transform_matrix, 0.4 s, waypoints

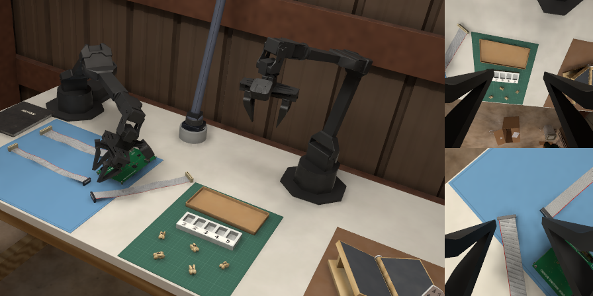R 463 -81 873, 35 -34 -87, -68 -73 2, 61. L 301 331 1101, 2 4 -100, -4 100 4, 66. Camera 1460 620 1692, -82 -28 -50, -39 92 12
right matrix: 0.644 -0.682 0.345 0.463 -0.591 -0.731 -0.341 -0.081 0.485 0.016 -0.875 0.873; gripper: 0.061
left matrix: -0.999 -0.044 0.020 0.301 -0.043 0.998 0.040 0.331 -0.022 0.039 -0.999 1.101; gripper: 0.066

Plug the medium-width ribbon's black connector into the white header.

right matrix: 0.688 -0.621 0.375 0.484 -0.540 -0.784 -0.306 -0.078 0.484 0.008 -0.875 0.848
